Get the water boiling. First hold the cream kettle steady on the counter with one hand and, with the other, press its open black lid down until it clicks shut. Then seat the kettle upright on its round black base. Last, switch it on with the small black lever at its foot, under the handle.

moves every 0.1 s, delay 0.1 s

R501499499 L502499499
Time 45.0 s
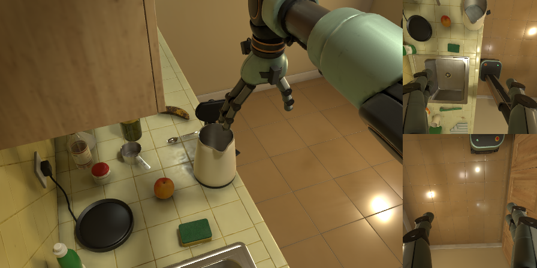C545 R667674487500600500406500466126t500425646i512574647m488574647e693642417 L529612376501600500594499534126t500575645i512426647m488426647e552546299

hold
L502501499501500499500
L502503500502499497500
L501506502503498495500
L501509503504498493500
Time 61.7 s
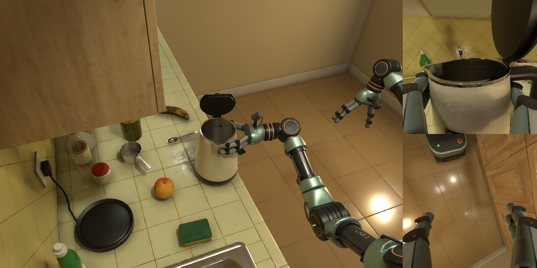C545 R646717485466592481406466504126t500425646i512574647m488574647e692682423 L516692439400501499499511599118t500569646i512434647m488434647e597716367

R461473491485519517500 L515494507500524501500
R461473491485519517500 L516494507501524501500
R461473491484519517500 L518494506501524502500
R462474492483518517500 L521494506501523502500
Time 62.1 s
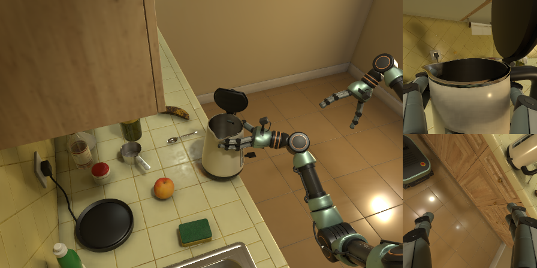C545 R630707483442578475420451534126t500425646i512574647m488574647e691679423 L522692444404501529529512595118t500569646i512434647m488434647e601724359

R462475493483517517500 L523494505500524501500
R461474494482517516500 L525494506500524501500
R461474494481517515500 L527494505501523501500
R459474494480517515500 L527496505502522501500
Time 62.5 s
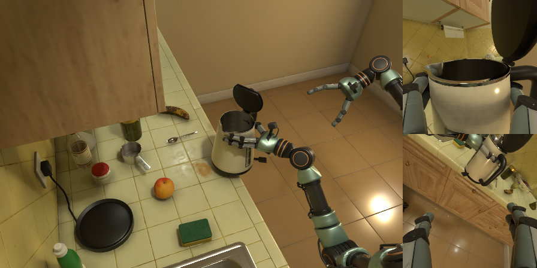C545 R611695481420555475445449565126t500425646i512574647m488574647e688679422 L532692447420500560560514579118t500569646i512434647m488434647e604731348

R458475495480517515500 L525498504501519501500
R459475495480516513500 L519500502501514501500
R460474495479515513500 L514502501501509501500t500466503m500528503
R462475495481514512500 L508504500501505500500
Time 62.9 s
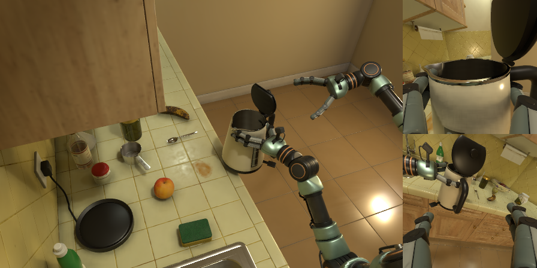C545 R590683480405527485476467591126t500425646i512574647m488574647e681682418 L542694450438499579578515561118t500569646i512434647m488434647e604735340

R468479495484512510500 L504504499
R477484496487509508500 L502503499501501500500
R486488496491506506500 L502501498
R493492497495503504500 L502500499
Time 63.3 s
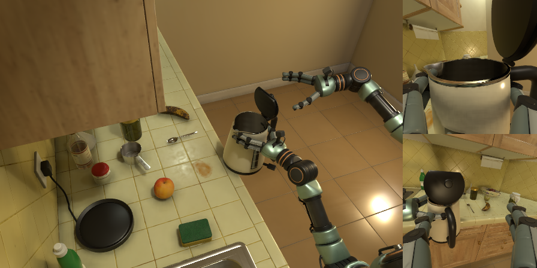C545 R578676480401514494492485599126t500425646i512574647m488574647e676683415 L543696450440498580579515559118t500569646i512434647m488434647e604735338

R498496498
hold
hold
hold
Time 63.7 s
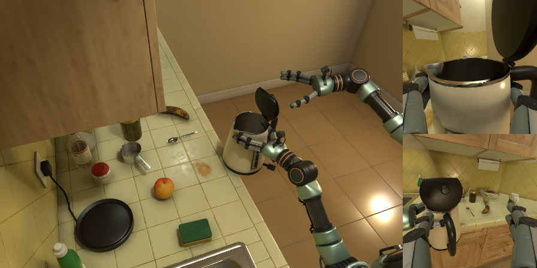C545 R577675480401512495493486599126t500425646i512574647m488574647e675682415 L543697450440498580579515559118t500569646i512434647m488434647e604735338

hold
R502498497
R502498495
R502498496500501500500
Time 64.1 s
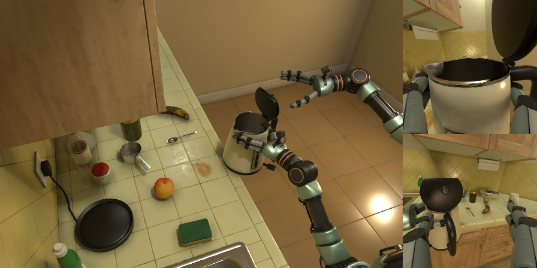C545 R578675479401512495493486599126t500425646i512574647m488574647e675683414 L543697450440498580579516559118t500569646i512434647m488434647e604735338

R502498497
hold
hold
R491498495
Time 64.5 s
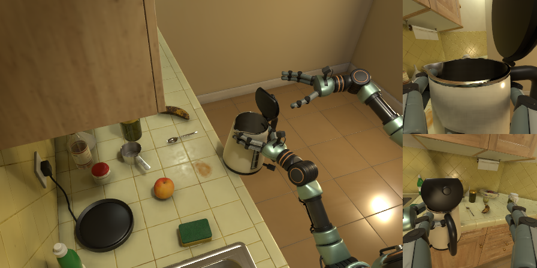C545 R578675479401512496494486599126t500425646i512574647m488574647e675684414 L543697450440498580579516559118t500569646i512434647m488434647e604735338

R481498492
R473497489
R470496487500501500500
R473495485
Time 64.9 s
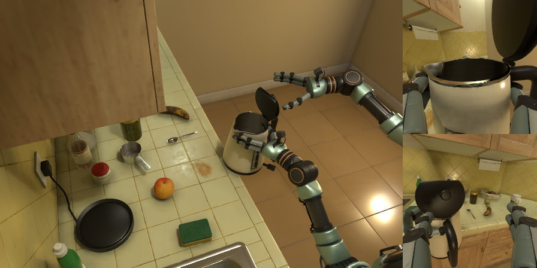C545 R569675476401512495494487599126t500425646i512574647m488574647e672679413 L543697450440498580579516559118t500569646i512434647m488434647e604735338

R478496483
R481501483
R483508482
R487513485
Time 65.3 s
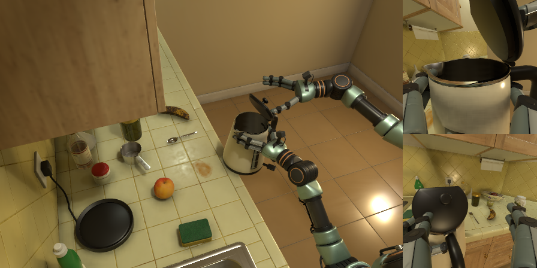C545 R558675470401512496494487599126t500425646i512574647m488574647e667675410 L543697450440499580579516559118t500569646i512434647m488434647e604735338

R491516489
R496515493
R499511495
R500508497
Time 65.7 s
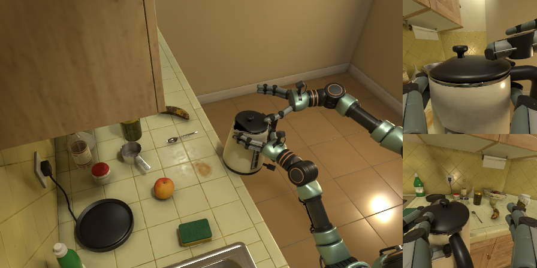C545 R554682466401512496494487599126t500425646i512574647m488574647e664677408 L543697450440499580579515559118t500569646i512434647m488434647e604735338

R501506498
R502504498
R502504497
hold
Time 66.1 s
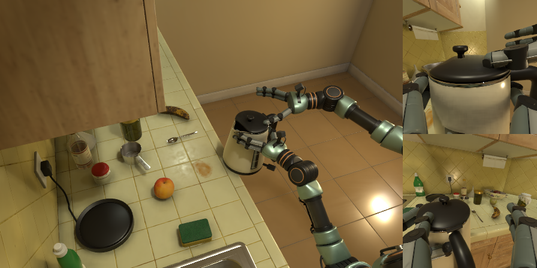C545 R554684466401511496495487599126t500425646i512574647m488574647e664676408 L543697450440499580579516559118t500569646i512434647m488434647e604735338

R501501498
R503492498
R504482499
R505477499
